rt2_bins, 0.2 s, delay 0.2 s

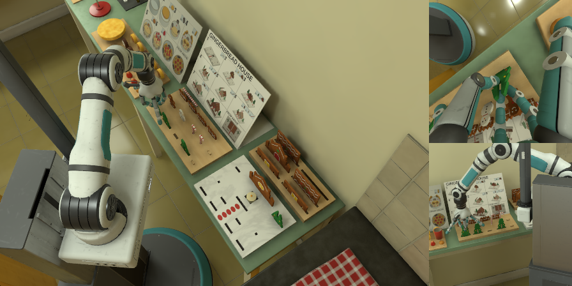R 49 627 81, 0 0 -100, 79 62 0, 17, tips 0 -16 147, 113 -37 129, 10 13 147, -10 13 147, -113 -37 129. Base. Camera 463 -302 1370, -9 50 -86, 99 9 -6

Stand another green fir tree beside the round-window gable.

0 128 128 124 128 128 128 244 128 131 126 125 129 131 126 125 126 130 125 126 131 129 131 128 128 128
